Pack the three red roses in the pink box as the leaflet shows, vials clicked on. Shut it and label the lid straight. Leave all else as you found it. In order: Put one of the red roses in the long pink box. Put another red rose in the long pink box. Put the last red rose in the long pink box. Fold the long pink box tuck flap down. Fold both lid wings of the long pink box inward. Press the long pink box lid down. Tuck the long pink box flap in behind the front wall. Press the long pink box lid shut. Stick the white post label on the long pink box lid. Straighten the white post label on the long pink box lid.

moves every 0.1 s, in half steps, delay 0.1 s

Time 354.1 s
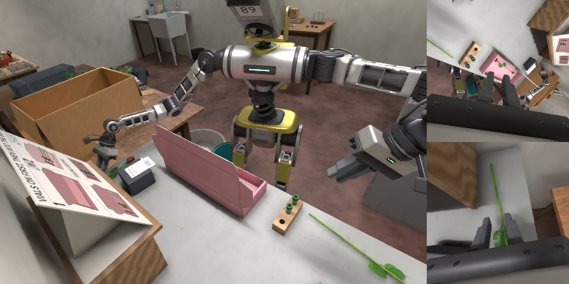C538 R359667423463578449419500559026e440628489 L560598334445580524420441513017e635572375

hold
hold
hold
R498506498
R494512494
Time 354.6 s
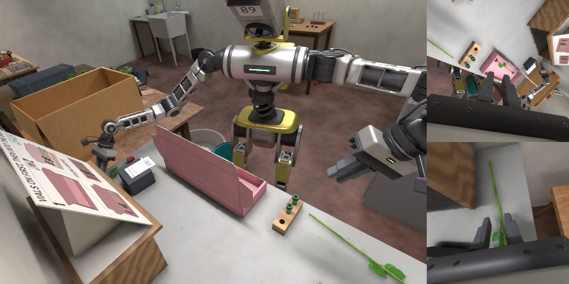C538 R359668422463579450419500559026e440628489 L560598334445580524420441513017e635572375

R490520488
R486526484
R485532480
R485534480
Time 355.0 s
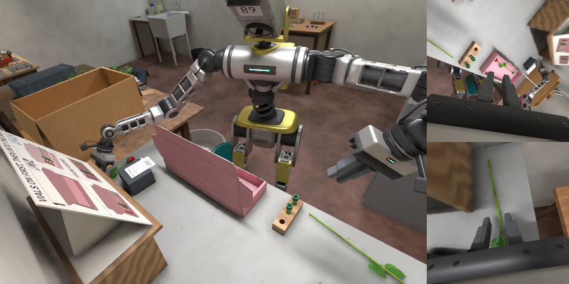C538 R356673419464579450419500559026e438626482 L560598334445580524420441513017e635572375

R486528482
R488522486
R492514492
R496508496
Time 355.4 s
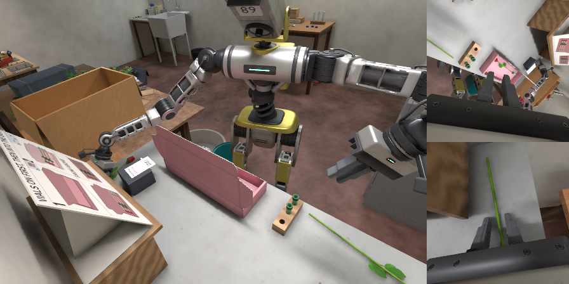C538 R354679416464579450419500559026e437624476 L560598334445580524420441513017e635572375

hold
R500502498
R500502500500500500474
R500500500
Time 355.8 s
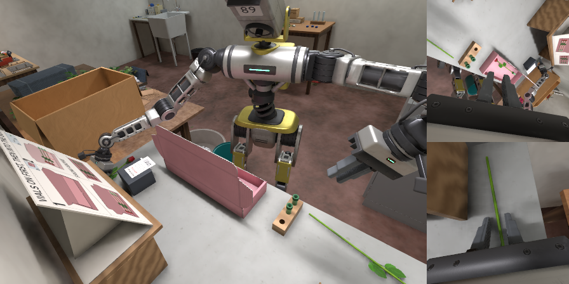C538 R353679415464579450419500559012e437623475 L560598334445580524420441513017e635572375

hold
hold
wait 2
R500486500
R502470502
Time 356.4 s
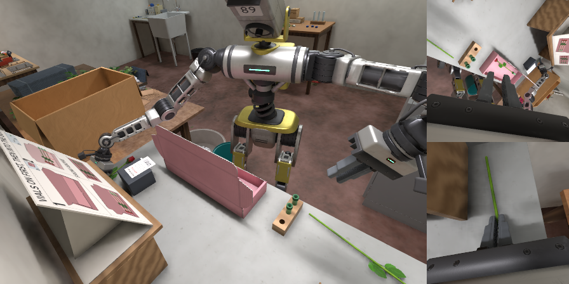C538 R353679415464579450419500559005e437623476 L560598334445580524420441513017e635572375

R508454516
R517442532e509516554
R533436551e516520574
R544434565e522516589
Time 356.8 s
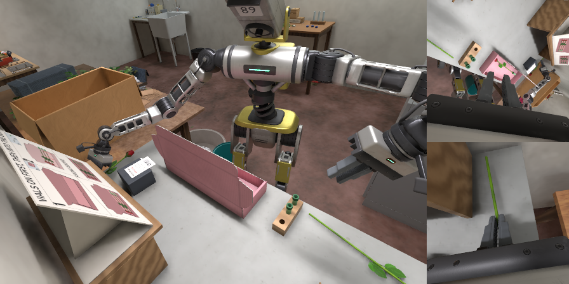C538 R356668420463579450419499559005e439627488 L560598334445580524420441513017e635572375

R550432567e524510589
R554432563e524506579
R556430559e526502569
R559428558500498498500e526500559
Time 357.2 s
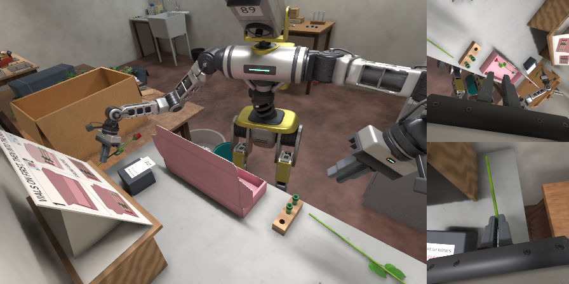C538 R369650437463578450419499559005e444628506 L560598334445580524420441513017e635572375

R561430554
R563430544504494496500
R568426508510478494500
R573424472516464492500
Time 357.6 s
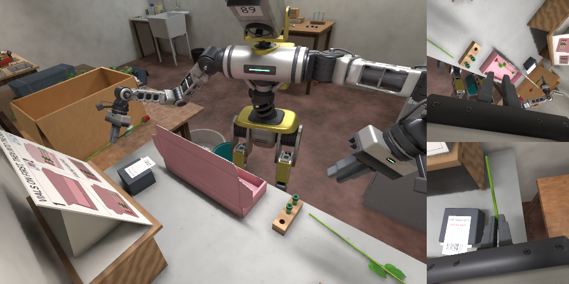C538 R383634445468581450415499553005e446626515 L560598335445580524420441513017e635572375

R579426450518454492500
R588428436516448494500
R598430431510444496500
R598434433504446500500e455446471
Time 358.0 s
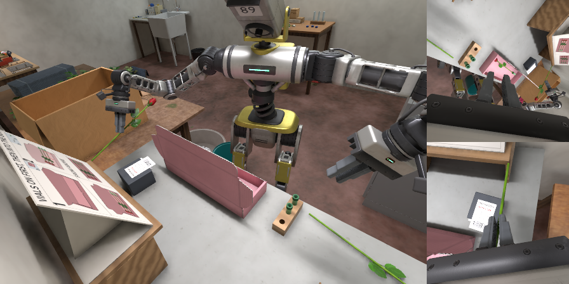C538 R400620434485587453403497524000e434612511 L560598334445580524420441513017e635572375

R575454450500460502500
R533480479498482500500
R506494494
hold
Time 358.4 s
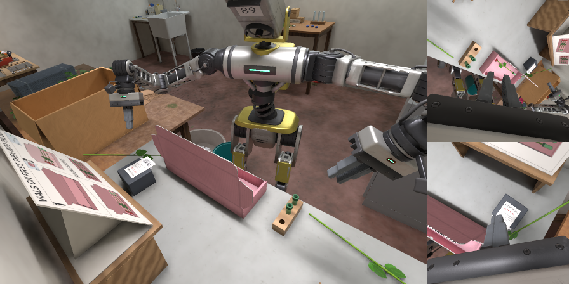C538 R413612426495588452400496502000e430607508 L560598334445580524420441513017e635572375

hold
R500500500500500500500
hold
hold
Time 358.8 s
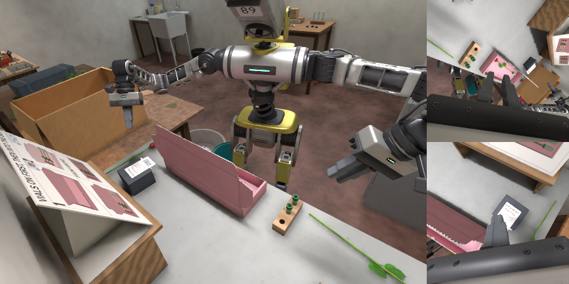C538 R413612426496588452400496502000e430607508 L560598334445580524420441513017e635572375

hold
hold
hold
hold
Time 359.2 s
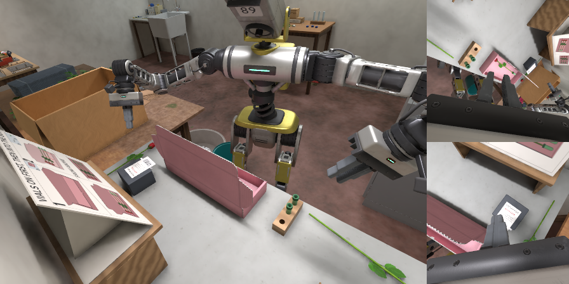C538 R413612426496588452400496502000e430607508 L560598334445580524420441513017e635572375

hold
hold
R494510504498504500500
R486522510494508500500
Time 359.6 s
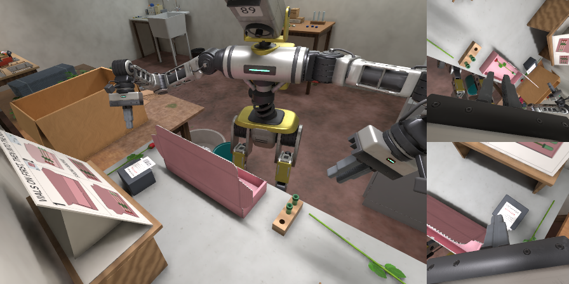C538 R412612426495587452400496502000e431608508 L560598334445580524420441513017e635572375

R471542519486514500500
R457562527482522502526
R443582537482532502500
R433596546482538502500
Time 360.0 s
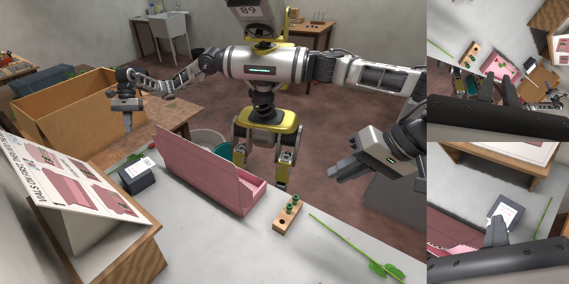C538 R405623430488582444401497516018e443623513 L560598334445580524420441513017e635572375

R429602550484542502500
R431604548490544502500
R433602546496542500500
R437596542500540498500e536530487
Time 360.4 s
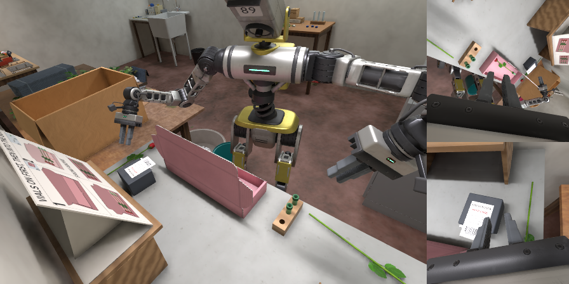C538 R390646441470576442411500546026e457634516 L560598334445580524420441513017e635572375

R447586537504536498500
R455574531504532498500
R469552521504524498500
R482532512504514498500
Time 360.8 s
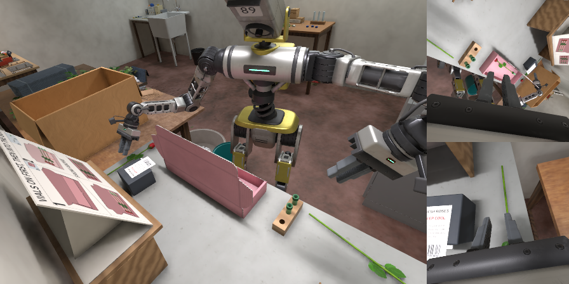C538 R378665449458578453426500567026e461638512 L560598334445580524420441513017e635572375

R490514504
R496504500500502500500
hold
hold
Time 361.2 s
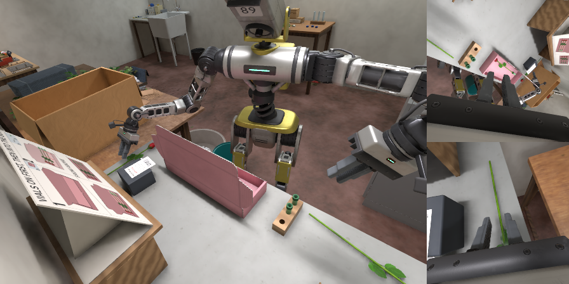C538 R377667450456579456429500571026e461638511 L560598334445580524420441513017e635572375

R498504498
R494510494
R488520488
R484526486
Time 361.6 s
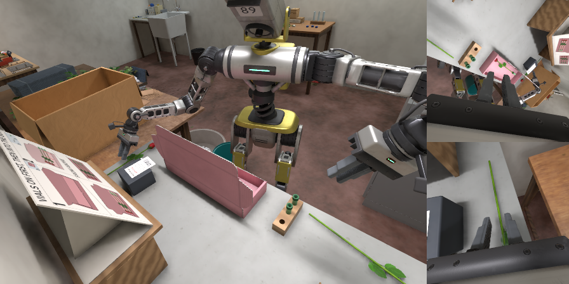C538 R375670449456579456429500571026e460639510 L560598334445580524420441513017e635572375

R482532482
R482534482
R484528484
R488520488
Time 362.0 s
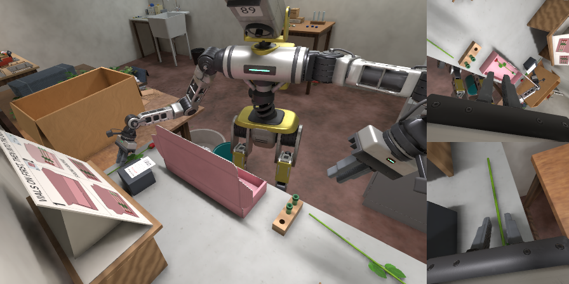C538 R371677445456579456429500571026e458639505 L560598334445580524420441513017e635572375

R492514492
R494508496
R498504498
R500502500
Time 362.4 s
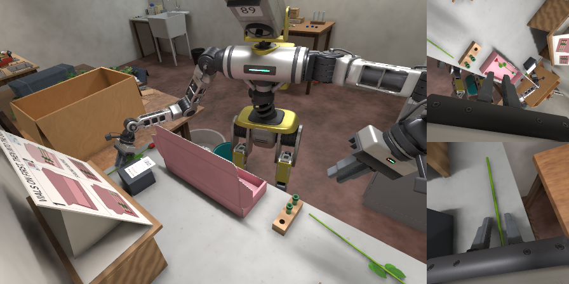C538 R370679444456578456429500571026e457639504 L560598334445580524420441513017e635572375

hold
R500502500500500500474
hold
hold
hold
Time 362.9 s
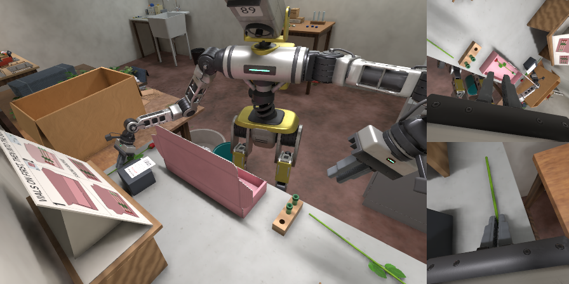C538 R370679444456579456429500571005e457639504 L560598334445580524420441513017e635572375

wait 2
R500492500
R500484500
R504470504e500500502
R508456508
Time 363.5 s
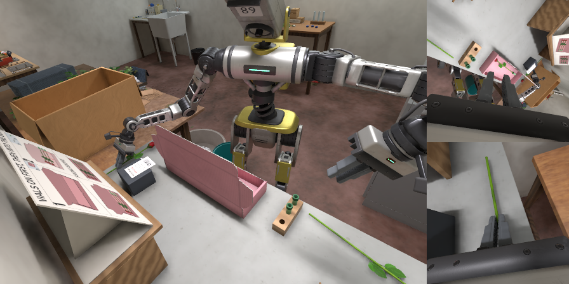C538 R370675444456578456429500570005e457639504 L560598334445580524420441513017e635572375

R516444516
R521434523
R529428523500496500500
R538424517500488500500
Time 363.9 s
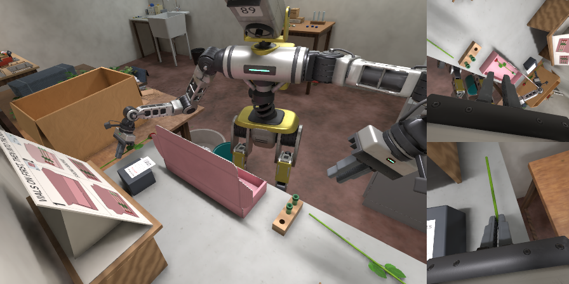C538 R375661448456578456428500570005e458637511 L560598334445580524420441513017e635572375

R548418501498474500500e497486526
R559414482496462500500
R567410464496452502500
R575406454496444504500
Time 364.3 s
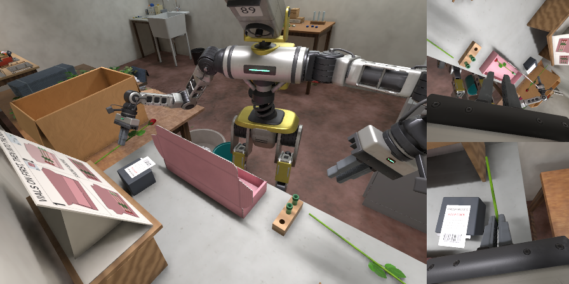C538 R388642445469577444413500549005e455633516 L560598334445580524420441513017e635572375

R579406450496440508500
R583410448496438510500
R585414448494440512500e460474485
R587416450492440514500e461476479
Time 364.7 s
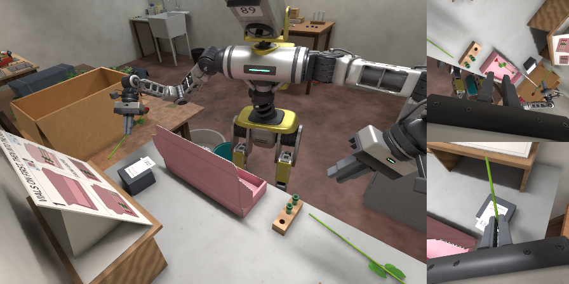C538 R406622435491574433400493506005e447627515 L560598334445580524420441513017e635572375

R589418448492442516500e459470477
R591422448491442520500
R595428448491444522500
R599432449489444524500
